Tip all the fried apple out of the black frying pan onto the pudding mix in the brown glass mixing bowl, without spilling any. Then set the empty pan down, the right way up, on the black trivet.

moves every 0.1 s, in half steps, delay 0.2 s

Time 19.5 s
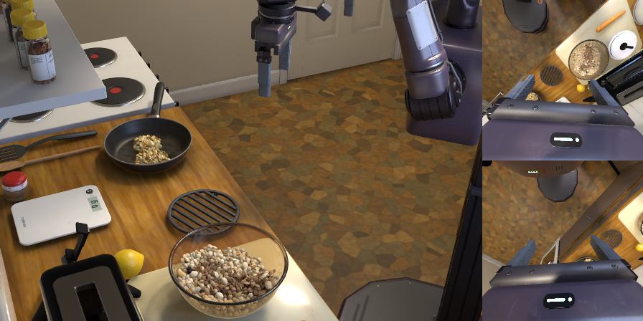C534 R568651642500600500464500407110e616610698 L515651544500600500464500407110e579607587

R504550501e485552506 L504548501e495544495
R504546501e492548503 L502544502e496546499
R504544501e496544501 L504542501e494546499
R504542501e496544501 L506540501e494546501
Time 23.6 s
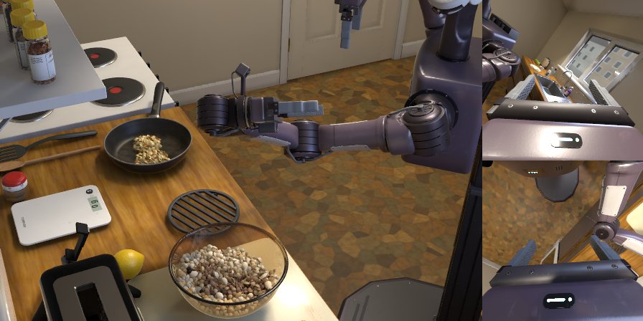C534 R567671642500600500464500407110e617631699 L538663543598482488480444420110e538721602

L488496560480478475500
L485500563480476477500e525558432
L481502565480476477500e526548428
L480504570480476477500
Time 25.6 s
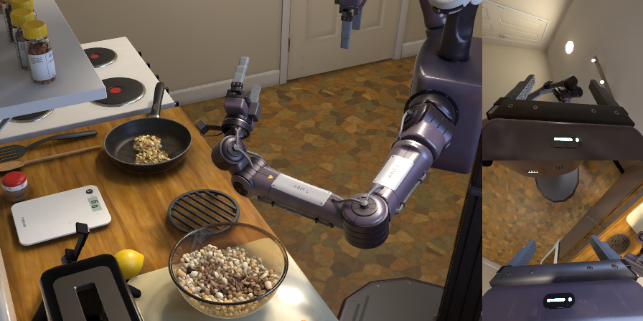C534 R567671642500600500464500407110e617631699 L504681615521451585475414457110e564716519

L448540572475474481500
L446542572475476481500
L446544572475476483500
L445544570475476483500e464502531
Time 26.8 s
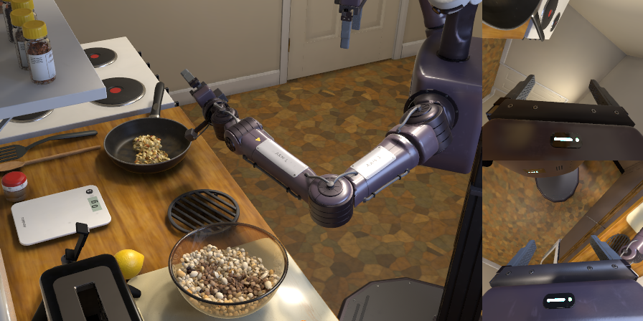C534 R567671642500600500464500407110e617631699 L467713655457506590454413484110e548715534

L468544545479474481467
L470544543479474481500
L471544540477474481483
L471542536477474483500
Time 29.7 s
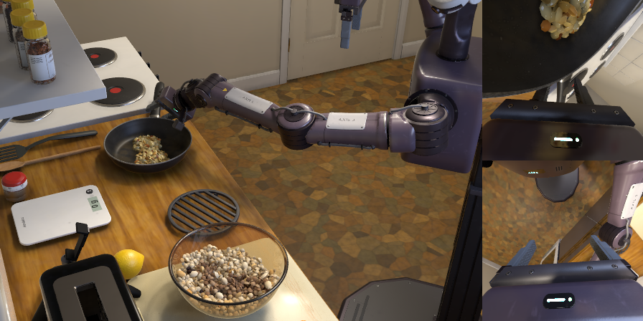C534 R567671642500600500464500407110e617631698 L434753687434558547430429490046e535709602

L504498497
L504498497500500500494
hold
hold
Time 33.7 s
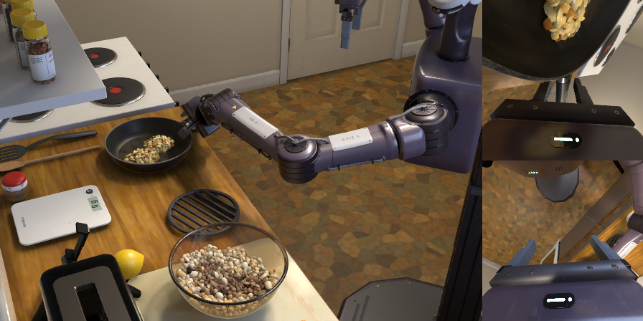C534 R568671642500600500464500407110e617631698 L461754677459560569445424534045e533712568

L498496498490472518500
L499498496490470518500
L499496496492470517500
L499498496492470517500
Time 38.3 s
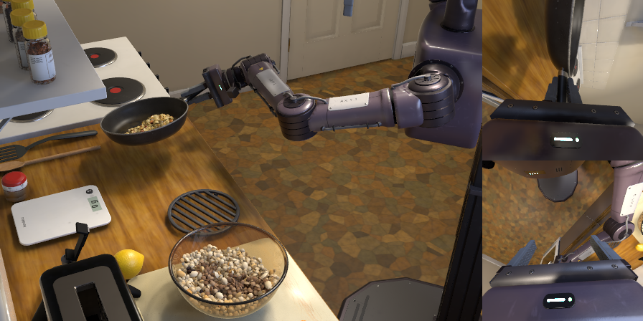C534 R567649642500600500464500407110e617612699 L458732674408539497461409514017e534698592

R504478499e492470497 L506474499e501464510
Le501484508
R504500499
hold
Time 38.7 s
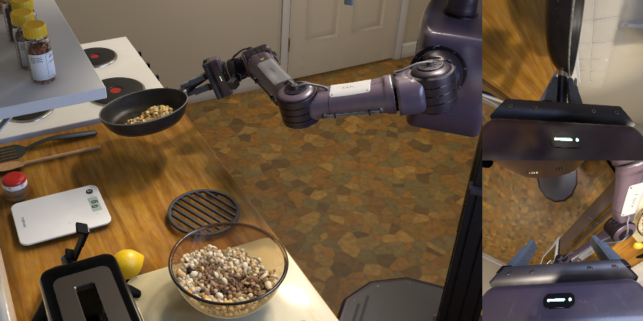C534 R567643642500600500464500407110e617603698 L458725674408538497462409514017e534690592

hold
L504492499495500507500
L501490492497502507500
L496488474499504506500
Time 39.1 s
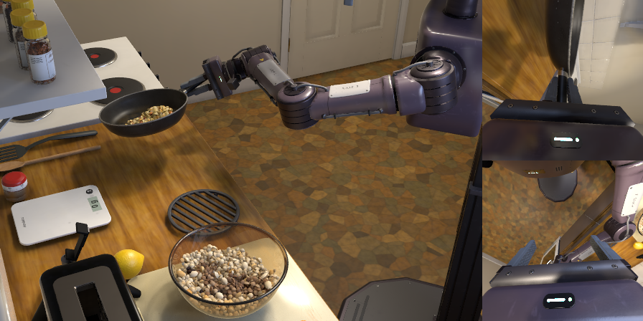C534 R567643642500600500464500407110e617603698 L458726674408538497462409514017e534690591

L489482451503508508500e488478443
L484478428505512509500e485466411
L487476407507516509500e496460389
L497476397505516507500e503450380
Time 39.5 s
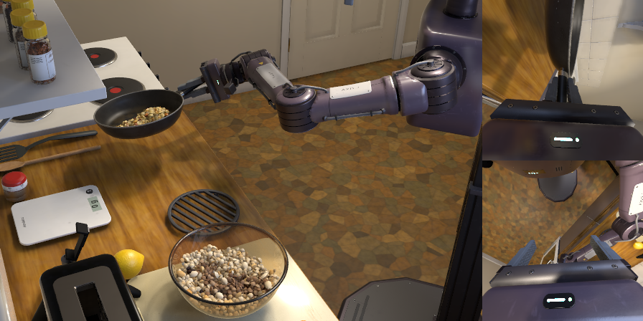C534 R567643642500600500464500407110e617603698 L456724667407536503464408513017e533688584

L507478396503516508500e518452382
R507498503 L512482399503516506500e528454387
L516488401501516506500e539460393
L516488401499516506500
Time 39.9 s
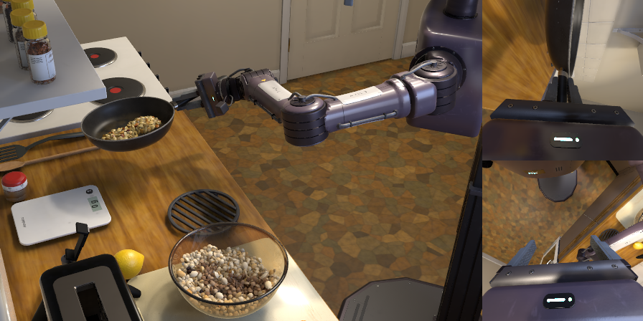C534 R567643641500600500464500407110e617603698 L455721644408534518468406512017e535679556

L518492398497514507500
L522492400495514507500
L526492401495514509500
L528492401497512508500
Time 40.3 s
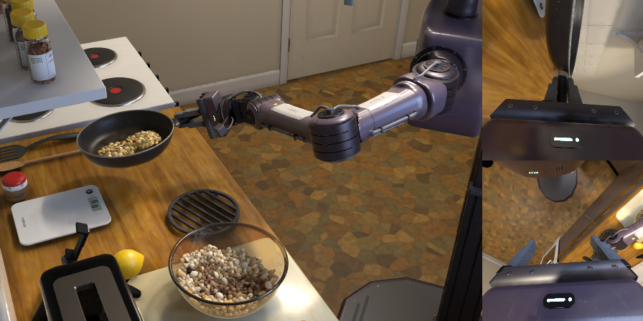C534 R567643642500600500464500407110e617603699 L459721622411533531470406516017e547672532

L532490400497512508500
L535486402495512511500
L537486404493512511500
L539486404493512511500
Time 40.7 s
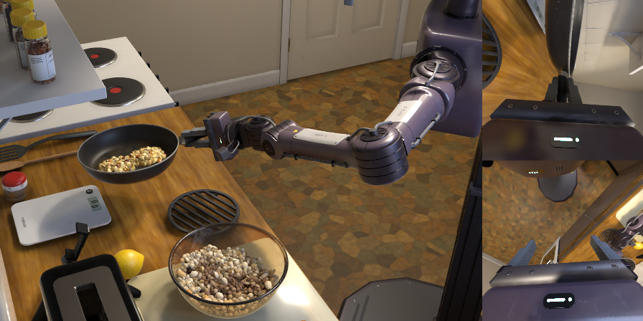C534 R567643642500600500464500407110e617603699 L465720600414531540475405520018e566673515

L541486403495512511500
L543484405493510511500e592502479
L545486407492510511500e589502485
L548486408492510511500e582498492
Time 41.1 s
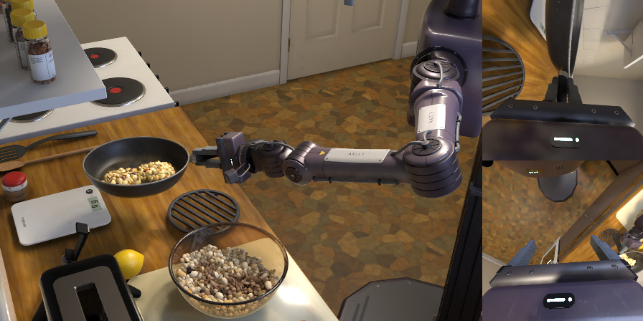C534 R567643642500600500464500407110e617603699 L474719578417529548481405526018e588672505

L547484406492508511500e576492497
L547484406491508509500e569492502
L549484406489508510500e564490507
L549482406487508510500e556486508
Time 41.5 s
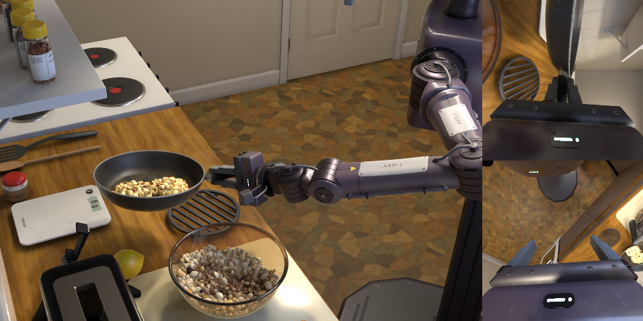C534 R567643642500600500464500407110e617603699 L484717557420529553488406533018e608672503

L549482406487508508500
L547482406485508508500
L547486406485506508500
L545486405483506508500
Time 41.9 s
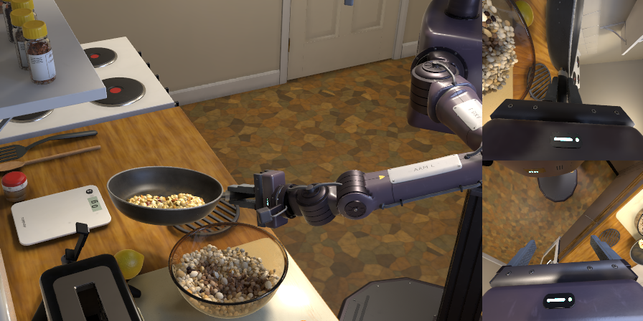C534 R567643642500600500464500407110e617603699 L495714536424532556493410542018e622668505

L545486403481504507500
L542484399479504507500
L538484400479504507500
L534480398477502507500
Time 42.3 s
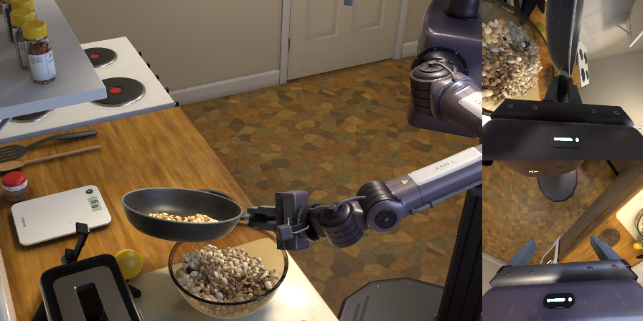C534 R567643642500600500464500407110e617603699 L505712515426539555497416554018e628660507

L532480398473502506500
L530480397469502506500
L527484403467502509500
L520486414465504511500
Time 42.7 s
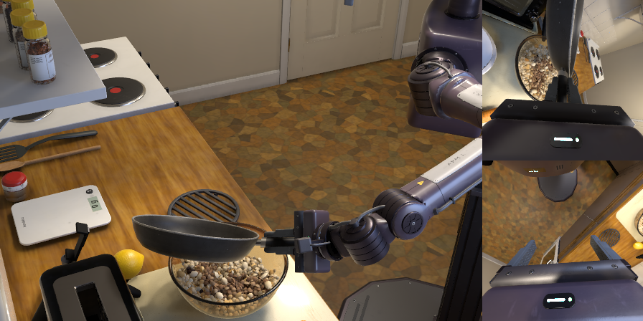C534 R567643642500600500464500407110e617603699 L512710492428549550500428570018e626652508

L511490436465508511500
L501494462467510513500
L494496487470516514500
L488496504470520516500
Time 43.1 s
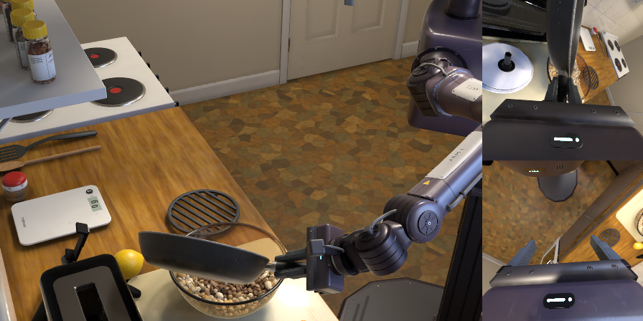C534 R567643642500600500464500407110e617603699 L515709475429558540506449586017e621646509

L486496512472520518500
L488494518477520520500
L490490516479518521500
L494486513477518523500
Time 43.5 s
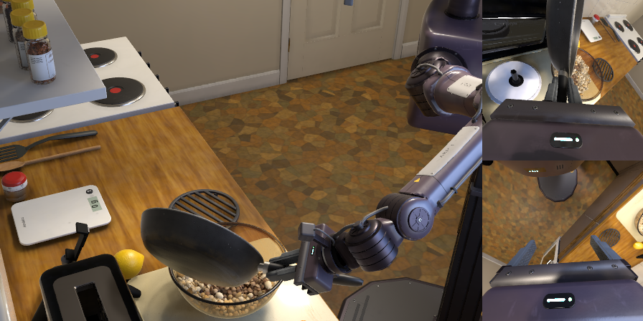C534 R567643642500600500464500407110e617603699 L512709476430561537524471593017e617643509

L495484511477518523500
L499482510477518523500
L500484512477518523500
L502486512479516525500
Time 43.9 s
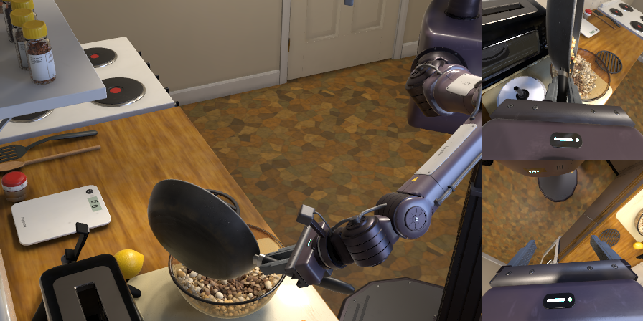C534 R567643642500600500464500407110e617603699 L510708478427558537540493591017e616641510

L504488512479516525500e508510497
L506488513480516527500e508510497
L506490513480514527500e512512496
L508490511480514527500e514514498
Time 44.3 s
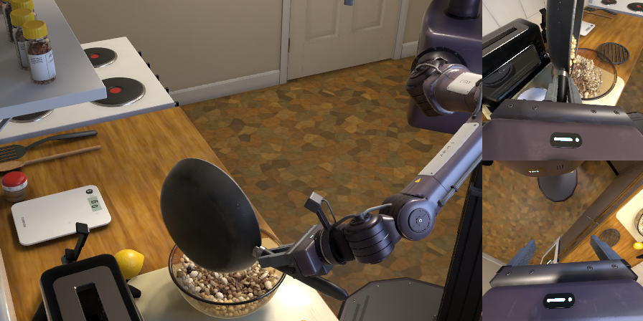C534 R567643642500600500464500407110e617603699 L509707480424554536552517584017e617640511

L510492511481512525500e512514496
L512494510483510525500e514516496
L511494508485510524500e514518498
L511494508485510522500e512518496
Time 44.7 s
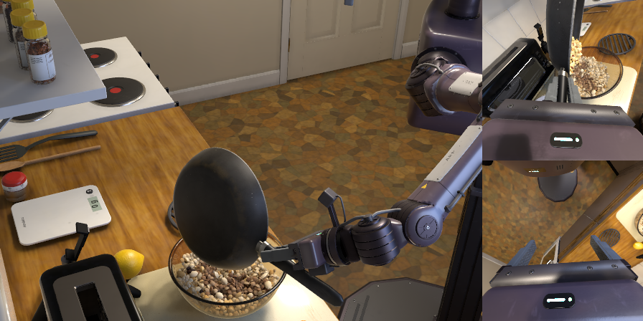C534 R567643642500600500464500407110e617603699 L511706482419547536555539573017e619640511

L511494507485508522500e512516498
L513494508485506522500e512516496
L513494508485508522500e514518498
L515494506485506522500e512518496
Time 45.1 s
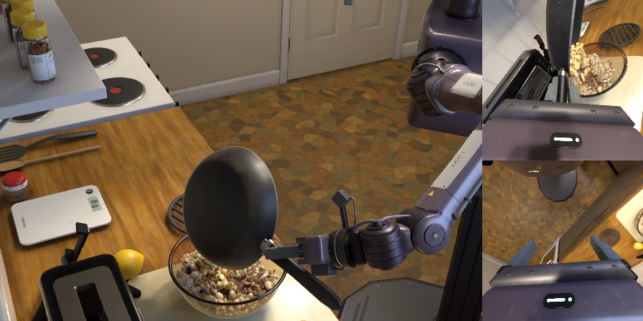C534 R567643642500600500464500407110e617603699 L512707484416540535553557562017e621641511

L515496506487506522500e512518498
L513496506490504518500e510518497
L509496505494502513500e508514499
Le504512497
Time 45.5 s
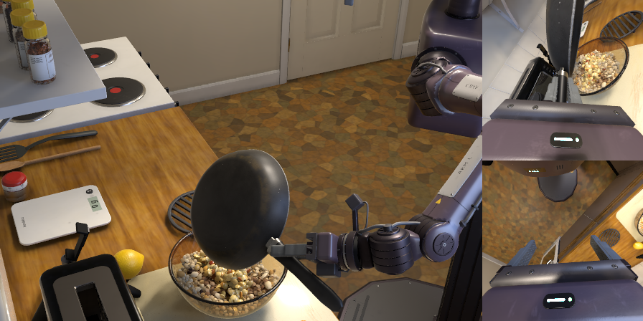C534 R567643642500600500464500407110e617603699 L515707485412533535547572550017e624643511

hold
hold
hold
hold
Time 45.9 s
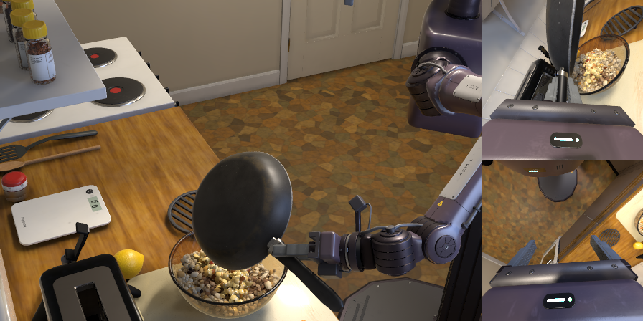C534 R567643642500600500464500407110e617603699 L515707485412532534546575548017e624643511

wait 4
L505492503
L505490505
hold
hold
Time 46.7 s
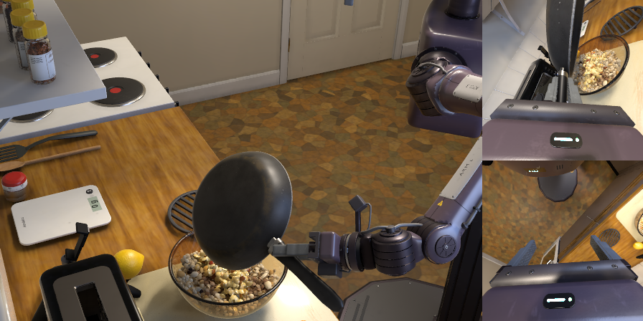C534 R567643642500600500464500407110e617603699 L515707485412532534546575548017e624643511

hold
L498494502512498496500
L494492501521496489500
L492492499526494484500e496504499
L490490497528490482500e494502499
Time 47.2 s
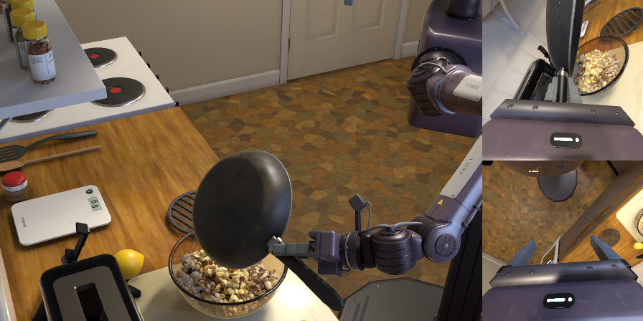C534 R567643642500600500464500407110e617603699 L515707485412533534547573550017e624643511

L491492495529490480500e492504499
L493492493529490480500e492508497
L495492491528488482500e492506497
L496492488528486482500e492506497
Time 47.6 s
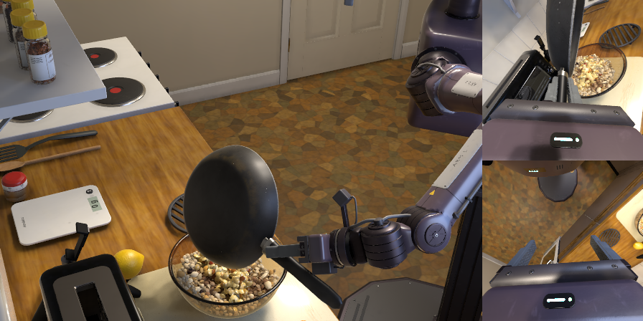C534 R567643642500600500464500407110e617603699 L512707484416542535554553566017e622641511

L498494488528486482500e492508497
L500494488528486482500e492508497
L499494494528486482500e491510495
L497494505528486484500e495510497
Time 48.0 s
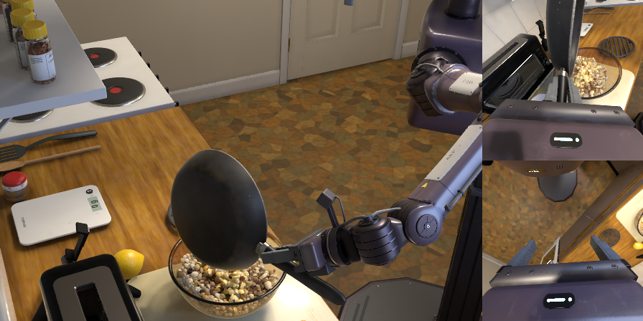C534 R567643642500600500464500407110e617603699 L511707481421550535553529580017e619640511

L495496523531488488500e499514494
L493496537533490489500e503518493
L493500553535492491500e507522493
L491502568537494493500e509524493
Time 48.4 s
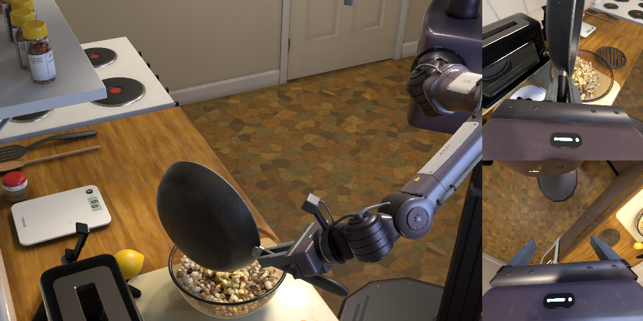C534 R567643642500600500464500407110e617603699 L509707482425555537546503589017e617640511

L491504578537494493500e511528490
L492506584537496493500e511530490
L497508589538496495500e515534490
L499510593536494495500e519536491
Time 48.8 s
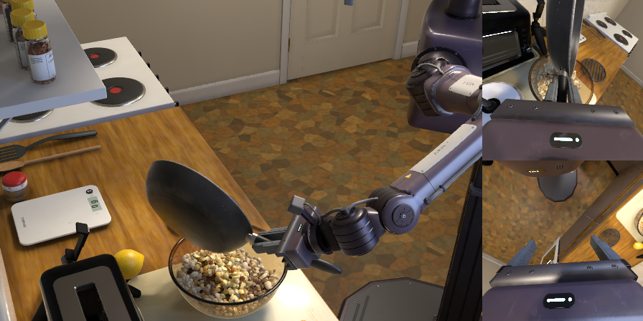C534 R567643642500600500464500407110e617603699 L506709496428552546539475589017e619643510

L502510597535494493500e515534492
L504510598537496493500e511534492
L504508602537496493500e511536492
L507512606535496493500e509536493
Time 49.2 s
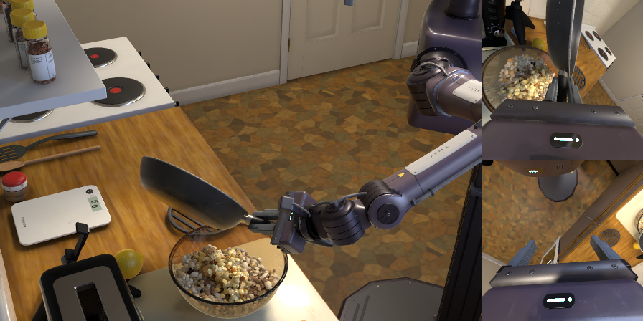C534 R567643642500600500464500407110e617603699 L505713516429544555530449580017e623648509

L509514608535494493500e507532493
L513516607535494491500e501534492
L517520605535494489500e493534491
L519526602533494489500e486534490
